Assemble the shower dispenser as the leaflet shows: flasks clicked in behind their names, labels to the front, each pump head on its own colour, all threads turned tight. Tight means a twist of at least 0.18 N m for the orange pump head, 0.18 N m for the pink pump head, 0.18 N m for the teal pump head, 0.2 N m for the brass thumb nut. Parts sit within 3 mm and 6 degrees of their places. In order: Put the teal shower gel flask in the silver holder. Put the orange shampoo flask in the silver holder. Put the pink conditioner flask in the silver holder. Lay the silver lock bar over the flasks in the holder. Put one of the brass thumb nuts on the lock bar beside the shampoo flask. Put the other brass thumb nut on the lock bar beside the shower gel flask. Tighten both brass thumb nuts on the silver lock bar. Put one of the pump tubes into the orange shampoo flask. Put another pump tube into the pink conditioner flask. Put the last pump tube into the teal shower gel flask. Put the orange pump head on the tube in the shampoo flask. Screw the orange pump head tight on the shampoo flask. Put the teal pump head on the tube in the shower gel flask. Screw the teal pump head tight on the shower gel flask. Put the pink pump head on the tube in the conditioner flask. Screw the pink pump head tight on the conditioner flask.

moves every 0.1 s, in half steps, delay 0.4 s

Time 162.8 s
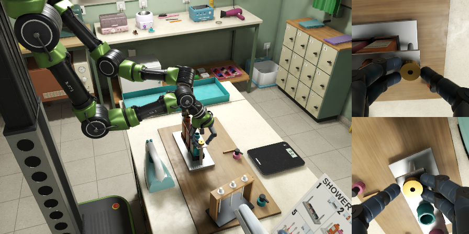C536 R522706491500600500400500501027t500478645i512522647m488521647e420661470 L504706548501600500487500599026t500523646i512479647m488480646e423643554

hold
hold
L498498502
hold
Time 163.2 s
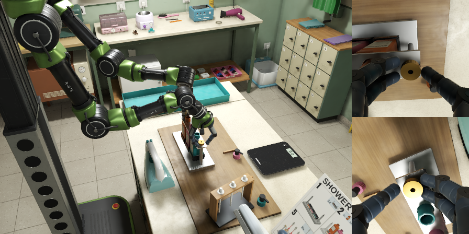C536 R522706491500600500400500501027t500477645i512522646m488522647e420660470 L504706548501600500487500599027t500523646i512478647m488479647e423642554

hold
R496500501500502500500t500505500i500496500m500495500 Lt500495500i500504500m500505500
L495498503500502502500
Ri500496500m500495500 L493498503t500495500i500504500m500505500
R496498499500510500500t500505500i500501500m500495500 L493498503500510502500t500499500i500499500m500505500
R496498499500546502500t500502499i500499499m500498499 L496498501500546500500m500505500
R496498499500590502500t500506498i500496499m500495498 L496498501500590500500t500501500m500505500
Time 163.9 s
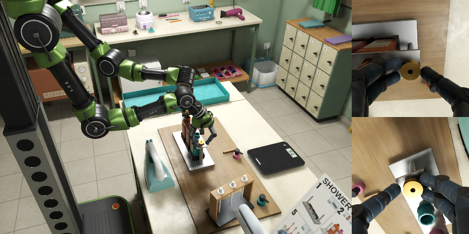C536 R522706491500600500400500501023t500480645i512520646m488520647e420661470 L505706548501600500487500599023t500521646i512480646m488481647e423642554

R496498499500620500500t500509496i500493498m500493497 L496500501500620500500t500495498i500503499m500502499
R496498499498634500500t500505498i500497499m500496498 L495498503502634498500t500491497i500506498m500503498
R496496499498638498500t500506498m500495499 L495498503502638498500t500487495i500509497m500505497
R496496501496640499500t500507497i500497499m500495498 L495498503500640498500t500489496m500506497
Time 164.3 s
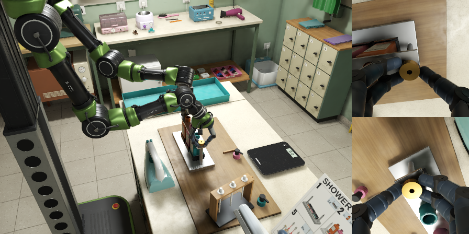C536 R522706490499600500401499516019t500482646i512519646m488517647e421660471 L504706548500600499502501600019t500520646i512480647m488486647e422643555

R496496501496640499500t500508497i500496499m500494498 L497498503500640498500
R496496501498632500500t500509497i500495499m500493498 L497498503501632496500t500491497i500509498
R496496501498594500500t500509497i500494499m500492498 L499496504499594496500
R498496502498550502500 L499496506499552496500
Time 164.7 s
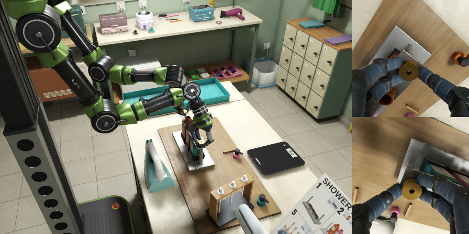C536 R521706490499600501440499580018t500482645i512518646m488517646e428658475 L504706548499600500571501571016t500517645i512481646m488486646e410651558

R498496502i500494498m500492497
hold
hold
hold
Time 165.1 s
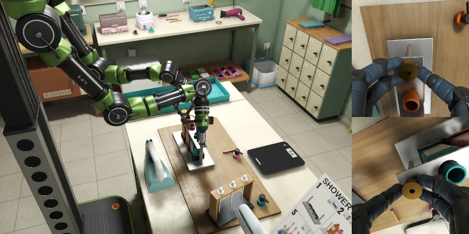C536 R521706490501600500504500600017t500483645i512517646m488517647e439653479 L504706547499600500599501511015t500516645i512481646m488486646e402656563

hold
L499498506
hold
R497494503
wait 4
L498498502
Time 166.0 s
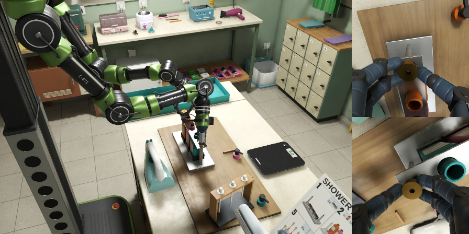C536 R521706490499600500508500600017t500483645i512517646m488517646e441652480 L504706547500600500600500506015t500516645i512481646m488486646e402656563

hold
R498496502
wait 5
Rt500506498i500495499m500495499 L497498503t500495499i500507498m500505499
R498496502500492500500t500502500i500499500m500498500 L499498506500490500500t500498500i500502500m500501500
R498496502500454498500t500499500i500501500m500501500 L499498506500452500500t500501500i500499500m500499500
R498496502500410498500t500498500i500502500m500502500 L497498505500410500500t500502500i500498500m500498500
R498496502500378500500t500497499i500503499m500503499 L497498505500378500500t500503500i500496500m500497500
R498498500500366500500 L497498503500364498500i500497500
R498498500500362498500t500499500i500501500m500502500 L500498502502362498500t500501499m500498499
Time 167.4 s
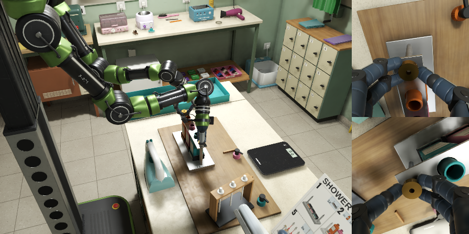C536 R521706490499600500507500600018t500482645i512518646m488517647e440652480 L504706547500600500600500507016t500517645i512481647m488486646e402656563

R498498500500362498500m500502500 L498498502502360498500
R500498500501362496500t500499501 L498498500502360500500
R500498502501368496500 L498496502502368500500
R502498500501406496500t500499500i500501500 L498496502502406500500
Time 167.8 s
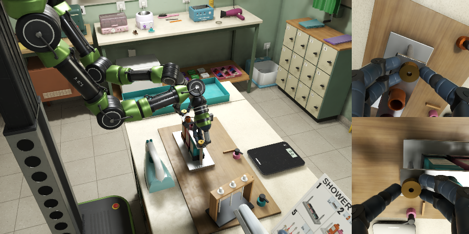C536 R521706490499600501449499586023t500479645i512520646m488519646e431656477 L504706548499600499578501562024t500521646i512478647m488482647e407653560

R500498502501450496500t500499500 Lm500501500
L495498503502482502500i500501500
R496498501 L495498503500494502500
hold
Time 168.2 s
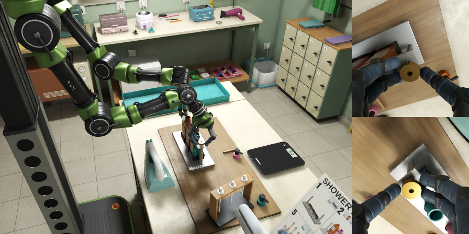C536 R521706490498600500403498523026t500478645i512521646m488521646e422660472 L504706548501600499509501600024t500521645i512478646m488481646e419646555

Li500501500m500498500
Lt500501501m500497501
hold
Lt500501501
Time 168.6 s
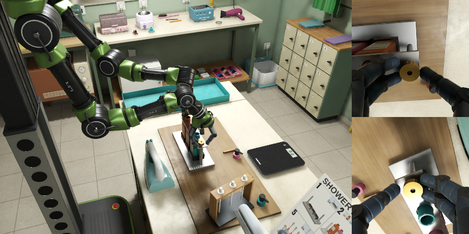C536 R522706490500600500400500501027t500477645i512522646m488521646e420661470 L504706548500600500487500599024t500521645i512478646m488482646e423642554

R496500501 Lt500501500
R496500501 Lm500499500
hold
hold
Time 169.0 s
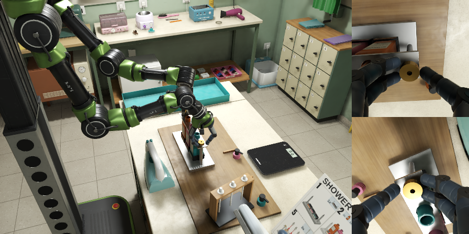C536 R522706490500600500400500501027t500477645i512522646m488521646e420661470 L504706548500600500487500599025t500522645i512478646m488479646e423642554

Rt500504500i500497500m500497500 L496498501500502500500t500496500i500504500m500504500
Rt500505500i500496500m500496500 Li500505500m500505500
R498498502500502500500 Lt500496500
R498498502500510500500t500505500i500496500m500496500 L496498499500510498500t500501500i500505500m500505500
R498498502500546500500t500499500i500496500m500501500 L498500500500548498500t500501500i500499500m500505500
R496498499500588500500t500501500i500501500m500499500 L498500500500590500500i500499500m500505500
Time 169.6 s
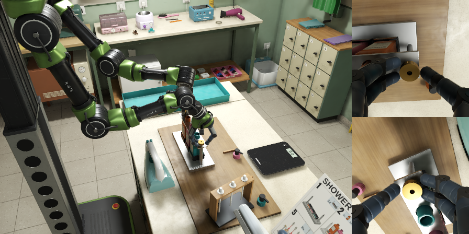C536 R522706490500600500400500501026t500478645i512521646m488521646e420661470 L504706548500600500487500599025t500522645i512479646m488479646e423642554

R496498499498620500500t500505498i500499499m500496499 L498500502500620500500t500495498i500503499m500501499
R498498500498634500500t500510497i500497499m500492498 L497498503500634500500t500490497i500507498m500502498
R498498502498638500500t500512496i500493498m500491497 L497498503500638498500t500487496i500510497m500505498
R498498502498640500500 L498498502500640498500i500508497m500505498
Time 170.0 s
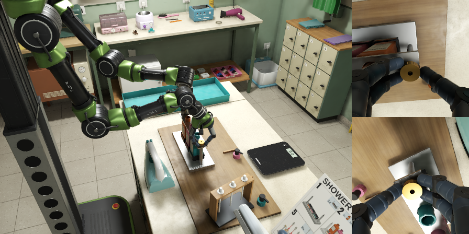C536 R522706490500600500400500510019t500482646i512517646m488519647e421660471 L504706548500600500496500600020t500521646i512483647m488484647e421644554

R498496502498640500500i500493498m500491497 L498498502500640498500t500490497i500509497m500506498
R498496502498632500500 L498498500501632496500
R500496500498594500500 L500496502499594496500
R500496500498550502500 L500496502499550496500
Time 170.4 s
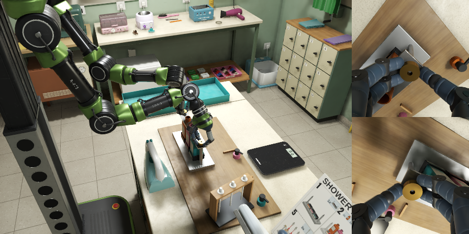C536 R521706490499600501432499573017t500484645i512517646m488518647e428658475 L504706548499600499563501577016t500518645i512483647m488486646e410652558

hold
hold
hold
hold
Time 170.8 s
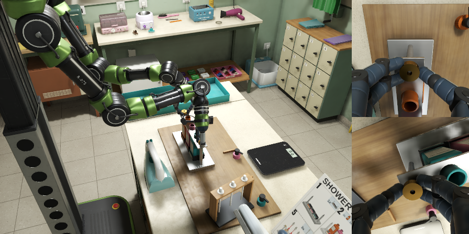C536 R521706490500600500500500600016t500484645i512517646m488518646e439653479 L504706548499600501599501514016t500518645i512483646m488486646e402656563

R498498502500500500500
hold
hold
hold
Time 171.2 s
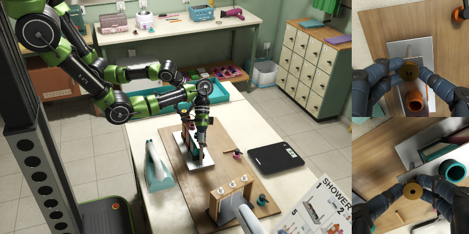C536 R521706490499600499508501600016t500484645i512517646m488518646e440652480 L504706548500600500600500506016t500518645i512483647m488485646e401656563

R498498502500500500500
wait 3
Rt500506497i500495498m500494498 Lt500494498i500507498m500504499
R500496500500490498500t500502499i500498499m500498499 L500498502500492500500t500498499i500502499m500501499
R500496500502452498500t500499500i500501500m500501500 L499498504500454500500t500501500i500499500m500499500
R500498502502410500500t500498500i500502500m500502500 L497498503500410500500t500502500i500498500m500498500
R500498502500380500500t500497500i500503500m500504500 L497498503500378500500t500503500i500497500m500497500
R500498502498366500500i500503500 L498498502500364498500t500503500i500497500
R498498500500362498500i500501500m500501500 L500498502500362498500i500497500
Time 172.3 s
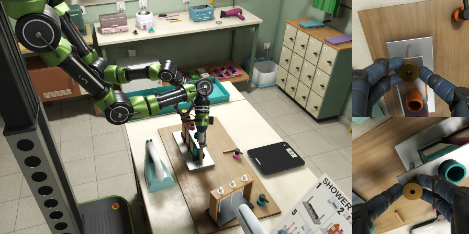C536 R521706490500600500505500600018t500483645i512518646m488519646e440652480 L504706548500600500600500509017t500518645i512482647m488484646e401656563

R498498500500360498500 L498498502502360498500
R498498500501360496500 L498498502502360500500
R500498502501368496500t500499500 L498496502502368500500
R501496504501406496500 L497496503502406500500
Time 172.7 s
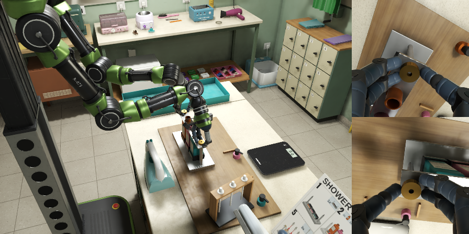C536 R521706490498600500441499581025t500480645i512521646m488522646e431656477 L504706548500600499572501570024t500522645i512479647m488481646e406654560

L497496503502448502500t500499500
hold
Ri500501500 Lm500498500
Rt500499500 L496498501500500500500t500501500
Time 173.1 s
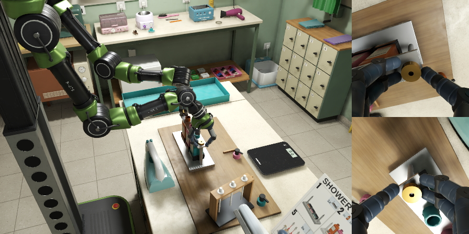C536 R521706489499600499401499515027t500477646i512520646m488521646e422660471 L504706548501600500501500600025t500522645i512479646m488481646e419646555

Lm500498500
hold
Lm500499500
Rt500504500i500497500m500496500 Lt500497500i500504500m500504500
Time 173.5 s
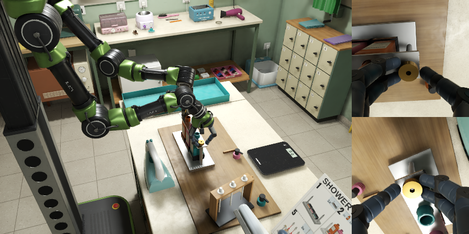C536 R522706491500600499400500501026t500478645i512521646m488521646e420661471 L504706549500600500487500599025t500521645i512478646m488480646e423642554

Rt500505500i500496500 Lt500496500i500505500
Rm500495500 Lt500496500m500505500
R498498500502502500500t500505500i500496500m500498500 L496498501498502500500t500496500i500505500m500505500
R496500499502510500500t500499500i500496500m500501500 L496500499498510500500t500501500i500500499m500505500
